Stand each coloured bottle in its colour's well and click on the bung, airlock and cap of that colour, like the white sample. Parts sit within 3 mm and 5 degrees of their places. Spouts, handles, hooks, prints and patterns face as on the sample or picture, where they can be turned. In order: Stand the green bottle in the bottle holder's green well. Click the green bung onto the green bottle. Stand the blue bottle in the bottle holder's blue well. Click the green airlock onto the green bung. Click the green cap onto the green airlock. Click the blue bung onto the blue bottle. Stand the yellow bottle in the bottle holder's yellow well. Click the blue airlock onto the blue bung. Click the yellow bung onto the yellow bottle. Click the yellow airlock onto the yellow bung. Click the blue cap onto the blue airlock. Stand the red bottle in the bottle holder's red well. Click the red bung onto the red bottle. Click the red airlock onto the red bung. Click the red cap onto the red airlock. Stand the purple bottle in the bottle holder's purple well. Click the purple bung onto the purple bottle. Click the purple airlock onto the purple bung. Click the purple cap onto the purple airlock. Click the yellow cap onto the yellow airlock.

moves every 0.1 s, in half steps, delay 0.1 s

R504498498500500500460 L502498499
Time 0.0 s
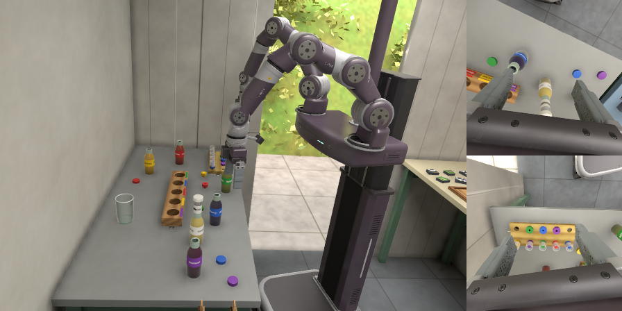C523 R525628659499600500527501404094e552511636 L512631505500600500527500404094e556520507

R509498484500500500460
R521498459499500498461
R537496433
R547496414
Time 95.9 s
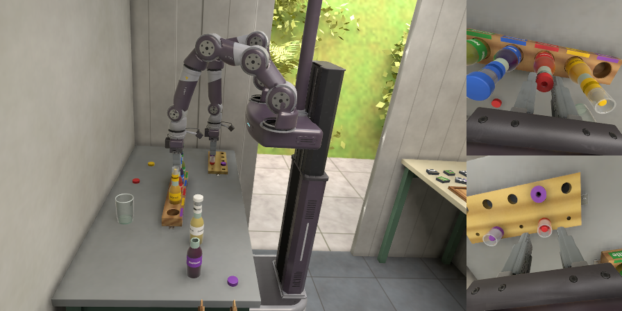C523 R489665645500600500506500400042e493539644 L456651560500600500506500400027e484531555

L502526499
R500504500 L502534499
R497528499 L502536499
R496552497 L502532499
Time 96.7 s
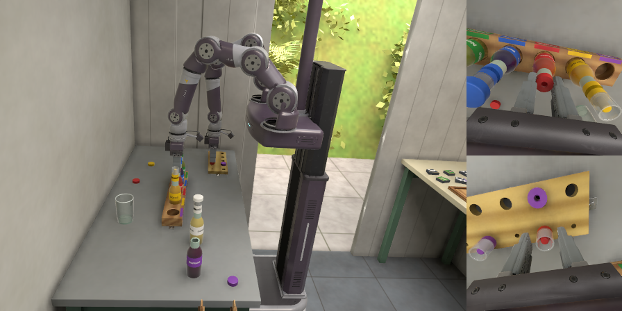C523 R489676645500600500506500400042e489549644 L456652560500600500506500400027e484531554

L504494500
hold
hold
hold
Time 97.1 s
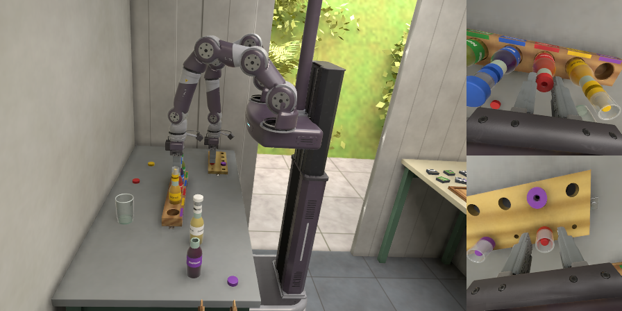C523 R489676645500600500506500400042e489549644 L456652560500600500506500400027e484531555

R502498499500500500460 L502498499502500499519
R502498499500500500460
R502498499500500500473
hold
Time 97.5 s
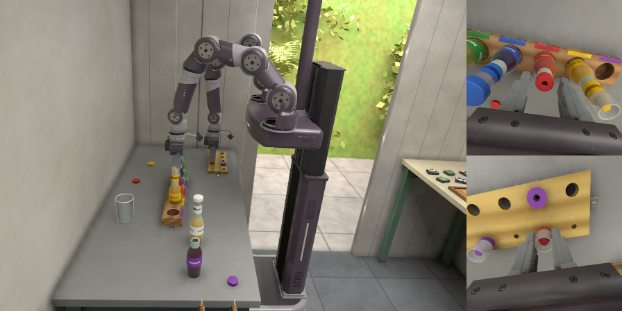C523 R489676645500600500506500400025e489549644 L456652560500600500506500400046e484531554

R502484499 L502486499
R502458499 L503462496
R498438488 L505438484
R490430469e502434470 L510424468e518470486
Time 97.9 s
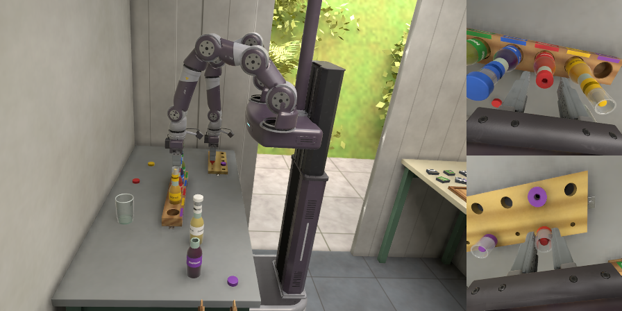C523 R489670644500600500506500400025e491542643 L456647560500600500506500400046e487524553

R484430448 L513430448
R473436428 L517452425
R468440418 L521474412
R466440414 L522488405
